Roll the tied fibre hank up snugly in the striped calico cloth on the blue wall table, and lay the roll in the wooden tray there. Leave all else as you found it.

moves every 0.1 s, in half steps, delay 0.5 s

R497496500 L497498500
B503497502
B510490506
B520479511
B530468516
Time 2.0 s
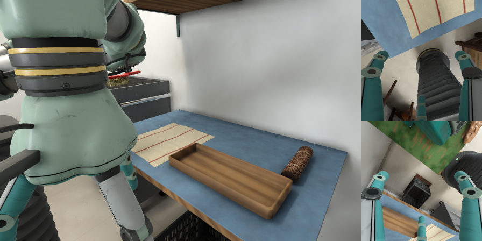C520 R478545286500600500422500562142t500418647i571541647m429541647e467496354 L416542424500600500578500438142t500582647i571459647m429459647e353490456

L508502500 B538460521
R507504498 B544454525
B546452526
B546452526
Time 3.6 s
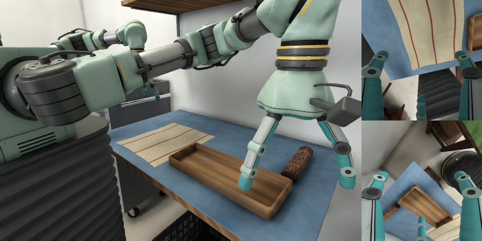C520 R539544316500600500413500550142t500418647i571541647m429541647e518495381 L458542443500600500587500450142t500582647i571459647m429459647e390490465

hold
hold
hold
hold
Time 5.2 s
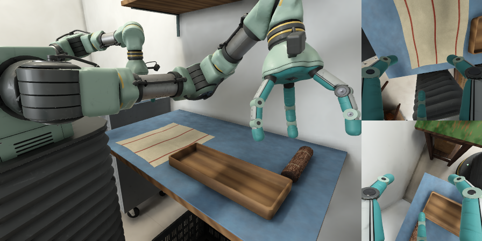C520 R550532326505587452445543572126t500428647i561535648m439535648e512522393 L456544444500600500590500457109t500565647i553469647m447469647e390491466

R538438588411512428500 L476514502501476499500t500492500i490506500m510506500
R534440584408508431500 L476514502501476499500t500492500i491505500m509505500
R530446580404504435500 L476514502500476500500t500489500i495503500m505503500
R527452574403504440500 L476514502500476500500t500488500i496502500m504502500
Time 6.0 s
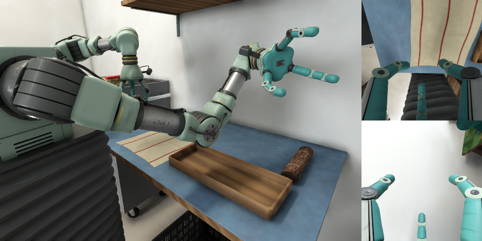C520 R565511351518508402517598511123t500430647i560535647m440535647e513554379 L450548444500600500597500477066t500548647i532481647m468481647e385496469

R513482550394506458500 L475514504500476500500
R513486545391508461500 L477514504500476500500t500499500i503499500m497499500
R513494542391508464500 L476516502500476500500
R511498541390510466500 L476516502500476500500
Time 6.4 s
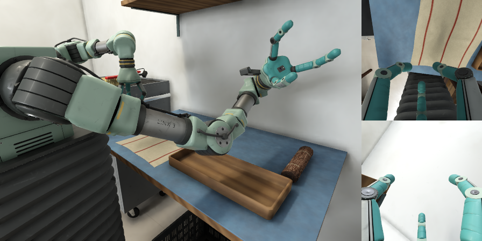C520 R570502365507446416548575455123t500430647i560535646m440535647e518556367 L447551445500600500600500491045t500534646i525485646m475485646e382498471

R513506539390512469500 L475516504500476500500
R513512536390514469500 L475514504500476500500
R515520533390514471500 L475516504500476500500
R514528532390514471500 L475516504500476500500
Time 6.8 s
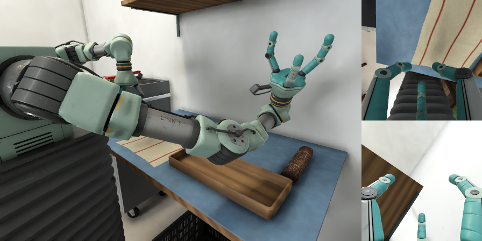C520 R572499374487409460559526423123t500430647i560535646m440535647e524553354 L443554446500600500600500504050t500533647i528484647m472484647e379501473

R515536528389514473500 L475516504500476500500
R515546525390516471500 L476514505500476500500
R516556521389516470500 L476514505500474500500
R515566516390518469500 L476516502500474500500
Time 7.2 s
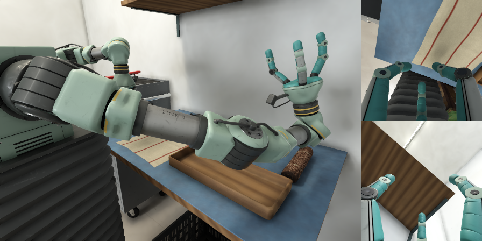C520 R574500382469407518553467422123t500430647i560535646m440535647e529546341 L440557446500600500599500517050t500533647i529484646m471484646e376504474

R513576509391516464500 L476516502500476500500e482530508
R511586502392514460500 L476516502500476500500
R510592495395510454500 L475514504500476500500
R508594488395506449500 L476514505500476500500
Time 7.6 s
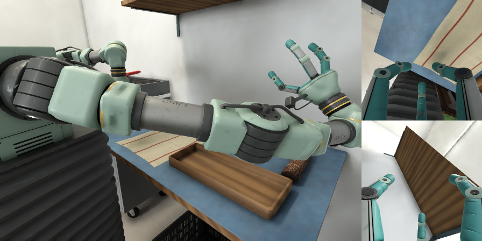C520 R577507389460439569539421453123t500430647i560535646m440535647e532536330 L436560447500600500595500530050t500533647i529484646m471484646e373507476

R506596481399500441500 L476514505500476500500
R505594474403492437500 L477514504501478499500
R503592470406482434500 L479514502501478499500
R500588467410474432500 L482512502501480499500
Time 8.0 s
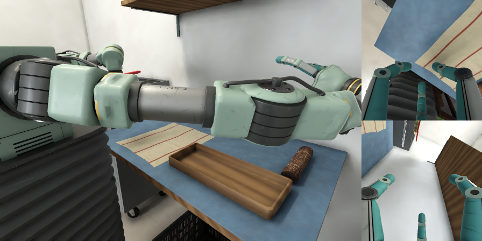C520 R580521392460496592519402504123t500430647i560535646m440535646e533524323 L433562447500600500590500543050t500533647i529484646m471484646e370511477

R500582465414466431500 L482512502500482500500
R499580463417458431500 L482510502500484500500
R500578462420452431500 L485508502500486500500
R502582466424450435500 L486506500500486500500
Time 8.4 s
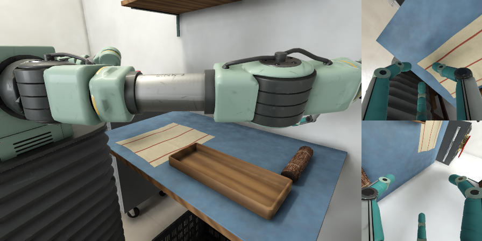C520 R581539389468554578490416554123t500430647i560535646m440535646e533515320 L430565448500600500584500554050t500533647i529484646m471484646e367514477

R514592488439456448500 L489506500500488500500
R526602513455466463500 L489506500500490500500
R529598533475480480500 L489504500500492500500
R528582537 L492502500500494500500
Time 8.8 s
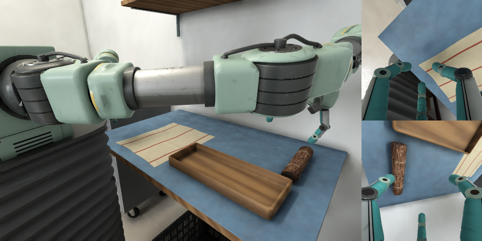C520 R582552383483588544458453577123t500430647i560535646m440535646e533511320 L427567449500600500579500561050t500533647i529484646m471484646e364516478

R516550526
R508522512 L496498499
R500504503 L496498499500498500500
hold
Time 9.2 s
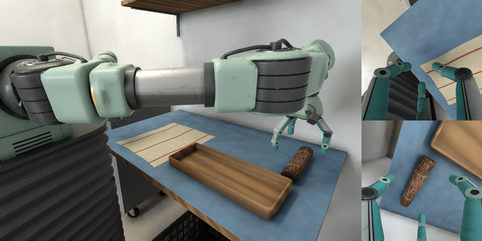C520 R586569380507600506430501571123t500430647i560535646m440535646e534512322 L426568449500600500574500567050t500533647i529484646m471484646e362518478

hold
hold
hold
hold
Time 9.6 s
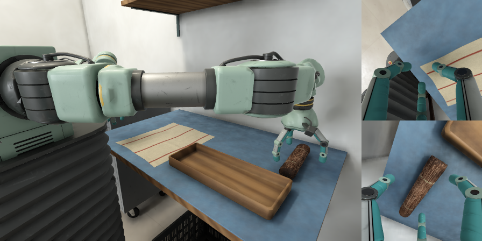C520 R589578384510599504428505569123t500430647i560535646m440535646e534516330 L425569449500600500573500569050t500533647i529484646m471484646e362518478

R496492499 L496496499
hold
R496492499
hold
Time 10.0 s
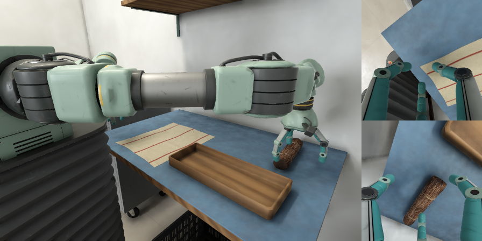C520 R589578384510599504428504569123t500430647i560535646m440535646e534516330 L425569449500600500572500569050t500533647i529484646m471484646e362518478

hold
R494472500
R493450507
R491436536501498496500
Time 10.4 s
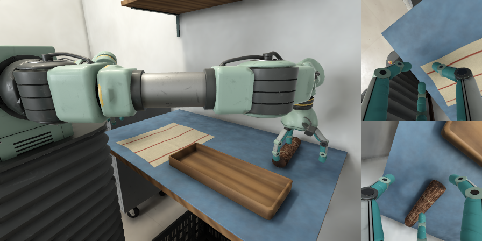C520 R589577384510599504428504569123t500430647i560535646m440535646e534516330 L425569449500600500572500569050t500533647i529484646m471484646e361518478

R491444565503496491500
R490474589504494490500
R492506594505494488500
R494534571
R496548543
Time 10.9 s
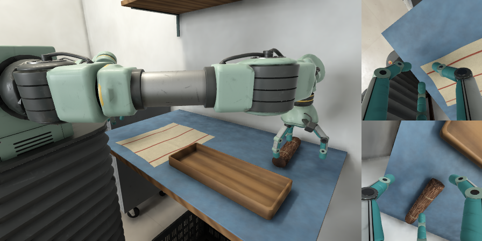C520 R589573385510599504428504569123t500430647i560535646m440535646e534515330 L425569449500600500572500569050t500533647i529484646m471484646e361518478

R496538516
R496522504
hold
hold
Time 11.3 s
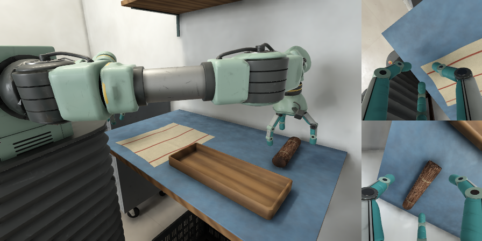C520 R588570398515599506426507567123t500430647i560535646m440535646e534513338 L425569449500600500572500569050t500533647i529484646m471484646e361518478

L496498499
hold
R499498499t500506500i495497500m505497500
R499502499
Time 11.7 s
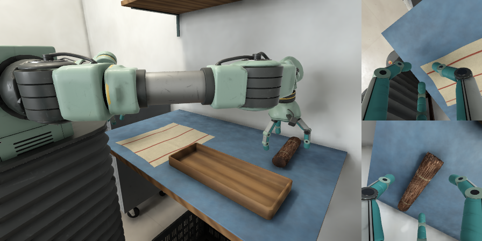C520 R588576401516598507426507567123t500430647i560535646m440535646e534516341 L425569449500600500572500569050t500533647i529484646m471484646e362518478

R500508500
R500510500i495497500m505497500
R500512500i495497500m505497500
R500510500t500501500i495497500m505497500
R497512500t500503499i495497500m505497500
R497512500t500504499i495497500m505497500
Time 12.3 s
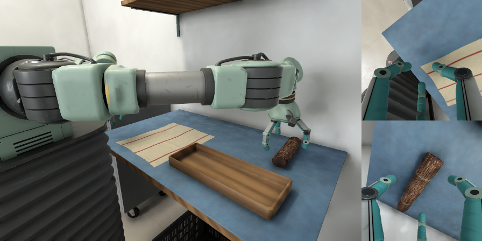C520 R588577401516598507426507567115t500434647i557533646m443533646e534516342 L425569449500600500572500569050t500533647i529484646m471484646e361518478

R497512500t500504500i495497500m505497500
R499510499t500504500i495497500m505497500
R499510499t500504500i495497500m505497500
R499512499t500504500i495497500m505497500
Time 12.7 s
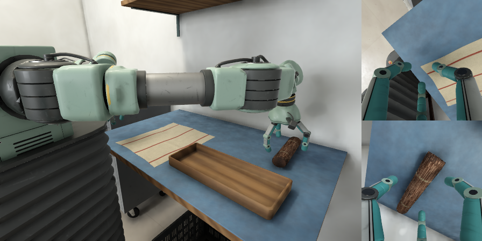C520 R588579402516598507426507567106t500436647i552530646m448530646e534518342 L425569449500600500572500569050t500533647i529484646m471484646e361518478

R499512499t500504500i496497500m504497500
R497512500t500504500i496497500m504497500
R497510500t500504500i496497500m504497500
R497510500t500505500i496498500m504498500
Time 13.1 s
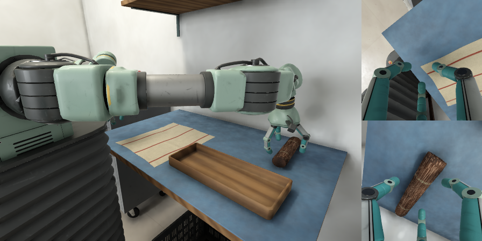C520 R588581402516598507426507567094t500441646i546527646m454527646e534519343 L425569449500600500572500569050t500533647i529484646m471484646e361518478

R496512499t500505500i496498500m504498500
R496512499t500505500i496498500m504498500e499504510
R496510499t500505500i496498500m504498500e497502509
Rt500505500i496498500m504498500
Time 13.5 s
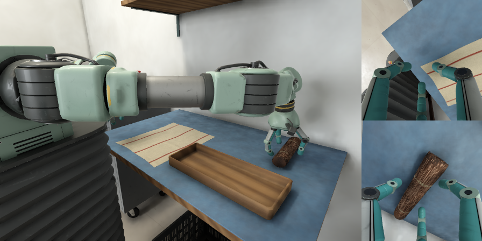C520 R589583402516598507426507567084t500445646i542524646m458524646e534520343 L425569449500600500572500569050t500533647i529484646m471484646e361518478

Rt500505500i496498500m504498500
Rt500505500i496498500m504498500
Rt500505500i496498500m504498500
Rt500500501i496497500m504498500
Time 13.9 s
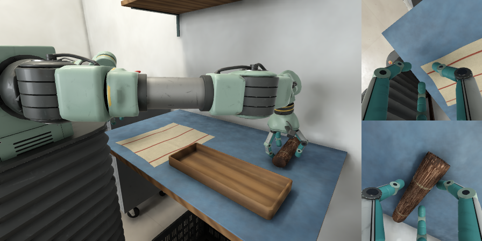C520 R588586402516598507426507567073t500452646i537521646m463521646e534521343 L425569449500600500572500569050t500533647i529484646m471484646e361518478

Rt500499500i501500500m504497500
Rt500506499i494496498m506496498
Rt500514497i487492496m511492496
Rt500519495i481488493m516489493
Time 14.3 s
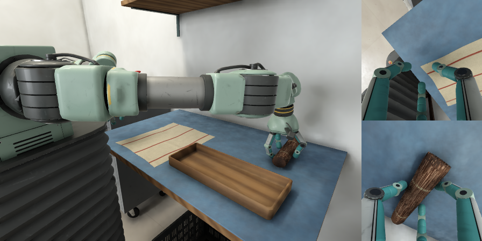C520 R589587402516598507426507567063t500458646i533519646m468519646e534521343 L425569449500600500572500569050t500533647i529484646m471484646e361518478

Ri485489494
Rt500520495i489488495m512488495
Rt500519495i494488496m508488496
Ri494487496m507487496
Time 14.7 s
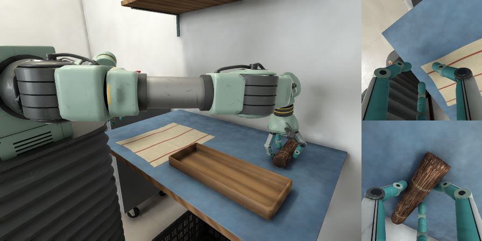C520 R588587402516598507426507567058t500457647i531518646m471517646e534521343 L424569449500600500572500569050t500533647i529484646m471484646e361518478

R497494497
R497484497i495486496m505486496
R497470497i489489495m511489495
R496446499
R492422500500496500500
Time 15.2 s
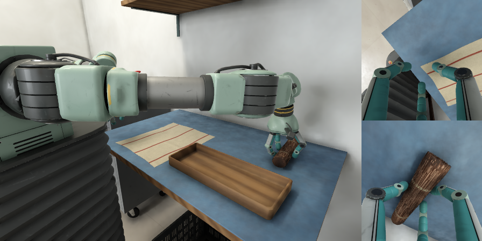C520 R588587402516598507426507567046t500460646i521516644m479516644e534521343 L425569449500600500572500569050t500533647i529484646m471484646e361518478

R476402505500484500500
R455392513500470500500
R420410524500458500500
R389436534500450500500i493488495m507489495
R366468539500446500500
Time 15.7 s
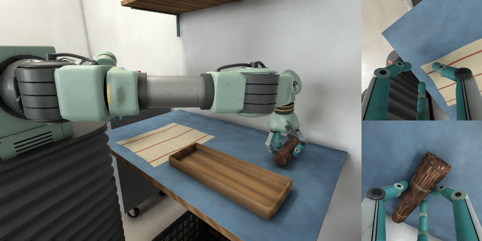C520 R588584402516599507426507567044t500459646i519517644m481516644e534519343 L425569449500600500572500569050t500533647i529484646m471484646e361518478

R353486543500444500500
R349494545500444500500
R347496546500446500500i494488496m506488495
R347496546501446501500
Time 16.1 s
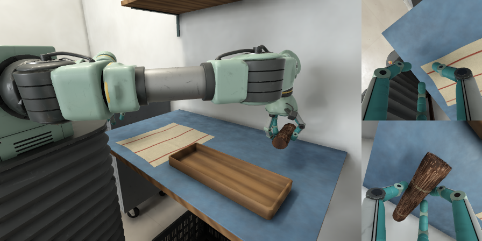C520 R583570404515598509418507557043t500459646i518516644m482516644e534512340 L425569449500600500572500569050t500533647i529484646m471484646e361518478

R347496546501446501500
R347496546501446501500e498496537
R346498545500446500500t500519495i495487496e496490551
R346498545500446500500
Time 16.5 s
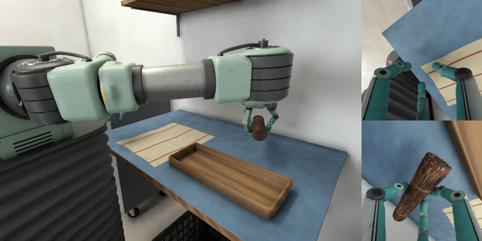C520 R565566409512598512406507535043t500459646i518516644m482516644e534511335 L424569449500600500572500569050t500533647i529484646m471484646e361518478

R347498546500446500500
R347496546500446503500i495487496m505487496
R350498546501446501500
R354506545500446500500
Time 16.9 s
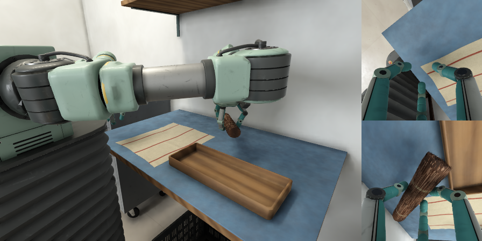C520 R538566417508598516400507502043t500459646i518516644m482516644e534511337 L425569449500600500572500569050t500533647i529484646m471484646e361518478

R363518542500446500500
R382534535500450500500
R403546527501456501500
R430554519501464501500i496486496m505487496
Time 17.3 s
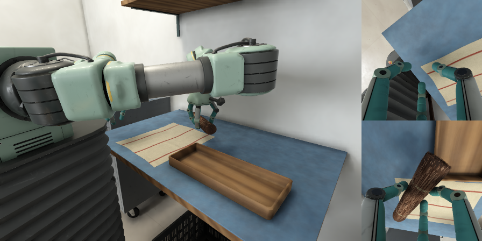C520 R515566425503598517404507473043t500459647i518516644m482516644e533510347 L425569449500600500572500569050t500533647i529484646m471484646e362518478

R450554513501470501500
R469538507
R483520503500490500500
R494504500
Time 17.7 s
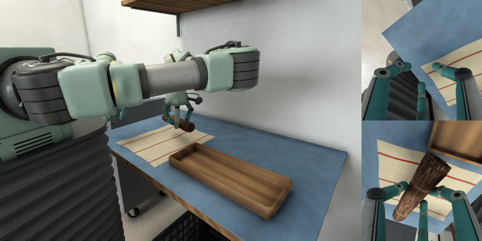C520 R493569431498599517416507447043t500459647i518516644m482516644e530510361 L424569449500600500572500569050t500533647i529484646m471484646e362518478

Rm503487496
hold
hold
hold
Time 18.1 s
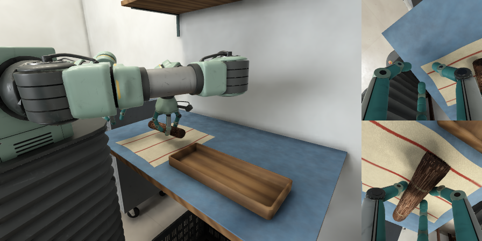C520 R483578434494598516427507432043t500459647i518515644m482515644e528516368 L424569449500600500572500569050t500533647i529484646m471484646e362518478

hold
R500496497
hold
Ri497486497
R499498499
hold
Ri497486496m502487497
hold
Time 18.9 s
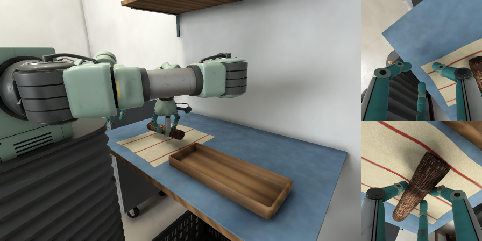C520 R483579434494599516427507432043t500458647i518515644m482515644e527516368 L424569449500600500572500569050t500533647i529484646m471484646e362518478

R497504497
R496516496
R496528496
R494532497
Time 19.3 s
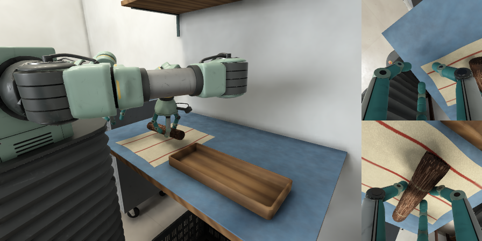C520 R483579434494599516427507432043t500458647i519515644m482515644e527516368 L424569449500600500572500569050t500533647i529484646m471484646e362518478

R496530499
R496526499
R497520497m501486497
hold
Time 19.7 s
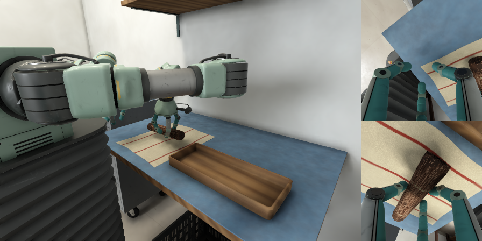C520 R483580434494599516427507432043t500458647i519515644m482515644e527517368 L424569449500600500572500569050t500533647i529484646m471484646e362518478

hold
hold
hold
R499498499500500500500
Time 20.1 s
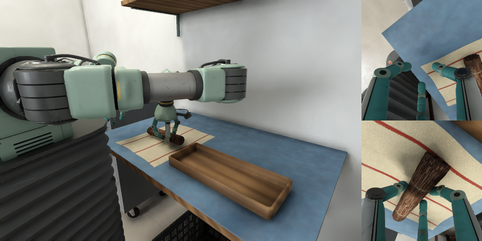C520 R482585434494599516427507432043t500458647i519515644m482515644e527520368 L424569449500600500572500569050t500533647i529484646m471484646e362518478

Rt500516496i496494497m503494498 L499498499
R497498497t500505499i499496499m500497499 L504502496
R496498496t500499500i501500500m499500500 L508506491
R494498495t500498500i502500500m498500500 L514512485
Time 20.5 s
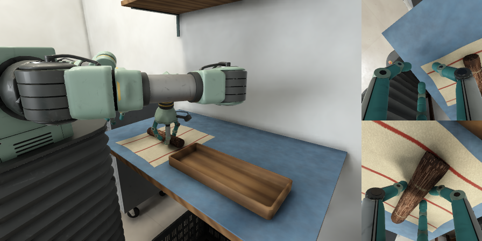C520 R482587434494598516427507432043t500458647i519514644m482514644e527521368 L424569449500600500572500569050t500533647i529484646m471484646e362518478

R494494495t500497500i504501500m497501500 L518514481
R494474495t500497500i505502500m496502500 L523518478
R496448496t500490500i518508502m482508502 L526520475
R496420493i518507502m482508502 L529524475
R492406485499500499500t500495500i515506502m484506502 L529524472
R481424455494500497500t500502500i508503501m491503501 L530524473
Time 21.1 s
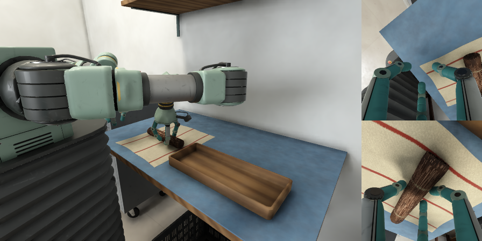C520 R482587433494598517427507432047t500455647i519516644m481515644e527521368 L426570448500600500572500569050t500533647i529484646m471484646e363519478

R472456425487500496500t500506500e502462489 L529524472
R462492397481500494500t500506500i502500500e505478483 L530524473
R461512384480500492500 L527522474
R461524384480500492500 L525522476
